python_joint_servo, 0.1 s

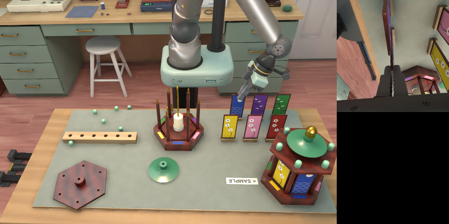R joints -17 25 32 119 -32 64 -21, 351 205 132, 0 -42 -91, 100 1 0, 3. Torso joints 519. Camera 1188 8 820, -74 -6 -67, -5 100 -4
arm.servo_j([-0.293, 0.429, 0.560, 2.080, -0.566, 1.120, -0.366])
arm.gripper.move(0.003)
torso.move(0.519)

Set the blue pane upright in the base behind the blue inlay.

arm.servo_j([-0.292, 0.426, 0.561, 2.080, -0.564, 1.123, -0.369])
arm.gripper.move(0.000)
